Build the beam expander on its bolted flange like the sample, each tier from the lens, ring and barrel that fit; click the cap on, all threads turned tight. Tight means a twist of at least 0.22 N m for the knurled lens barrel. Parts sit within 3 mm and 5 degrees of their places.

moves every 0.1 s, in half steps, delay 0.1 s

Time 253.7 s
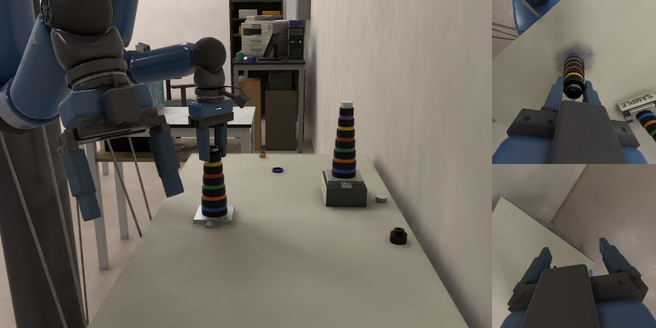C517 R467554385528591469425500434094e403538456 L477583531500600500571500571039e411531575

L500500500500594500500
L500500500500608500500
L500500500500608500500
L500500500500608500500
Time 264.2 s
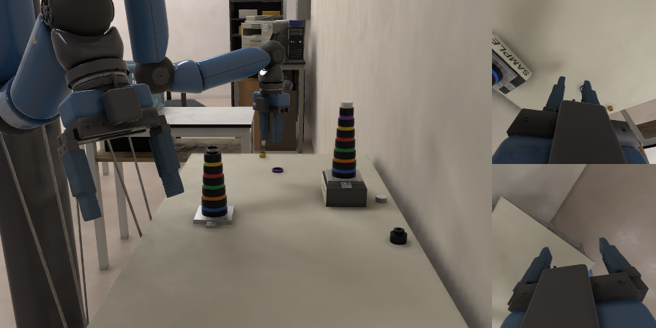C517 R467554385528591469425500434094e403538456 L515591597500600499426500567035e446537560

L508530597502470501500
L501530598501470498500
L497528597501472498500
L493528597502472501500
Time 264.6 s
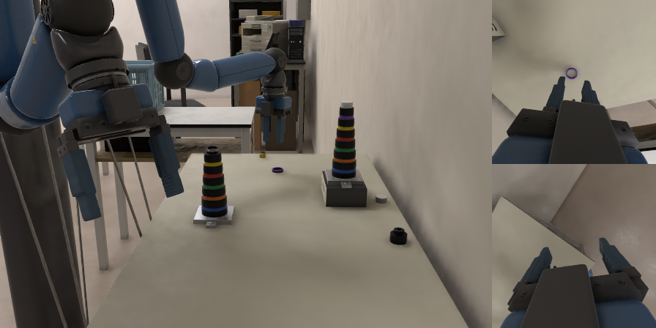C517 R467554385528591469425500434094e403538456 L516597619500600499413501549035e456535570

L489528596502470501500
L483528595502470501500
L482528592502472501500
L480526584502474501500
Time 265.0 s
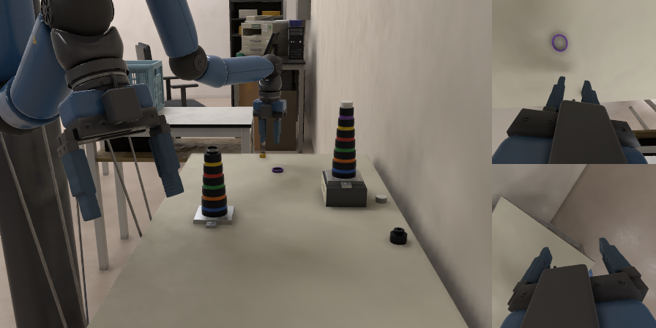C517 R467554385528591469425500434094e403538456 L514604640500600499404500528035e463530583

L482526570502478501500
L485524548502488501500
L490520529502496499500
L496512514
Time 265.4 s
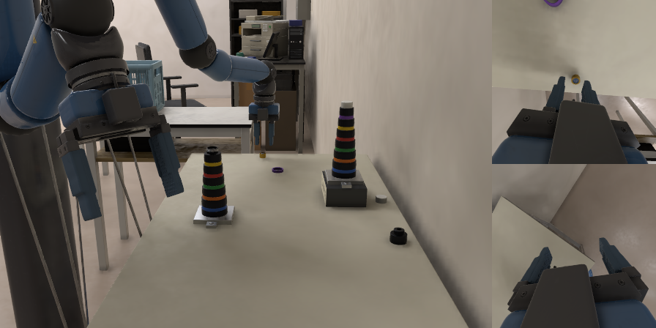C517 R467554385528591469425500434094e403538456 L510609654500600500401500515035e466526593

L499504504500500500500
hold
hold
hold
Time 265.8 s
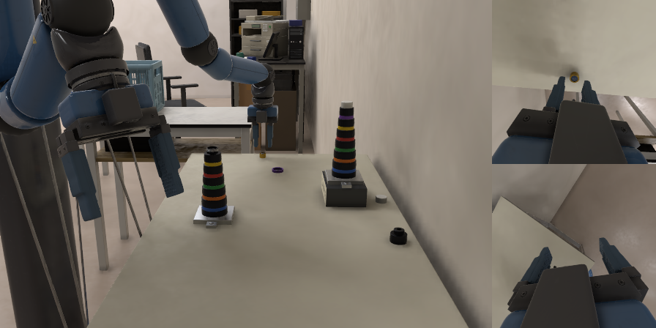C517 R467554385528591469425500434094e403538456 L510611655500600500401500515035e466525594

L498512501
L498524501
L498530499
L500528500
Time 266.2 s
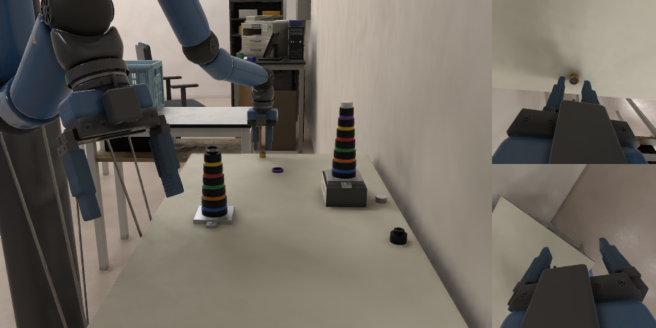C517 R467554385528591469425500434094e403538456 L510615655500600500401500515035e467524596

L500520500
L500512500
L498506499
hold
